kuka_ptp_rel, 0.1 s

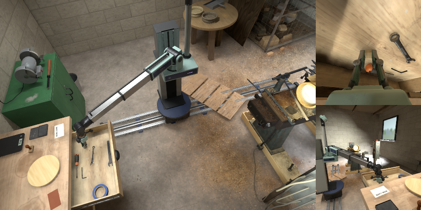R joints 63 86 286 286 4 -70 -14, 561 -964 30, 18 -21 -96, 77 64 0, 18. Torso joints 556. Base. Camera 1434 -406 1499, -59 8 -80, 26 96 -9

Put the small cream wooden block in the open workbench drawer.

PTP_REL {A1 -0.01, A2 -0.15, A3 0.4, A4 0.4, A5 0.00, A6 0.15, A7 0.00}
GRIP(0.0)
